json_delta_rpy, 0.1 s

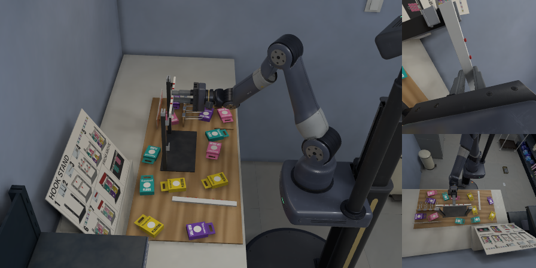R 605 -222 297, 100 0 1, -1 0 100, 21. Base. Camera 498 1147 1277, 0 -76 -65, -100 -2 3

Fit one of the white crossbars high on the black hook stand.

{"arm": {"position": {"x": 1.7, "y": 0.0, "z": -0.4}, "rotation": {"roll": 0.2, "pitch": -0.2, "yaw": -0.3}, "grip": 0.00}}
